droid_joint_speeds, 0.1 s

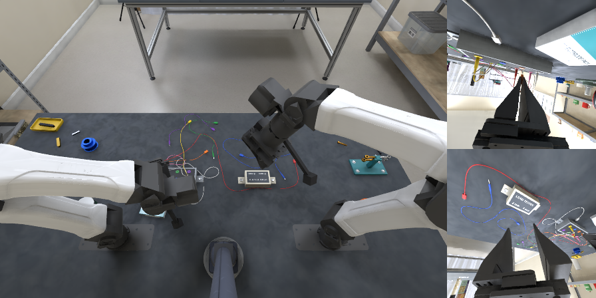R joints 45 -14 116 59 90 0, 235 -126 123, 23 23 -94, -70 71 0, 45. L joints 75 -21 147 58 147 96, 214 187 53, 80 25 -54, -31 95 -2, 4. Head 0 54. Camera -87 0 635, 58 0 -81, 0 -100 0

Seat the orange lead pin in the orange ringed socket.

[0.00, 0.00, 0.00, 0.00, 0.00, 0.00, 0.41, 0.00, 0.03, 0.00, -0.01, 0.03, 0.10, 1.00, 0.00, 0.00]
